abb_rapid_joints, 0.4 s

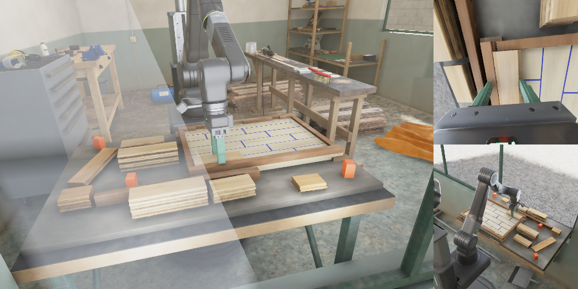R joints -5 43 82 -1 47 -84, 617 -17 859, 13 0 -99, -99 1 -13, 60. Torso joints 400. Base. Camera 1297 -157 1226, -88 18 -43, 22 97 -5
MoveAbsJ [-5.2,43.0,82.2,-0.9,47.1,-83.9], vmax, fine, tool0;
g_MoveTo 60.1;
Set_torso [399.6];
Set_base [0.0,0.0,0.0];

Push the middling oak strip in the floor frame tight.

MoveAbsJ [-5.3,42.4,82.3,-1.0,47.3,-83.8], vmax, fine, tool0;
g_MoveTo 59.2;
Set_base [-0.1,-0.1,0.0];
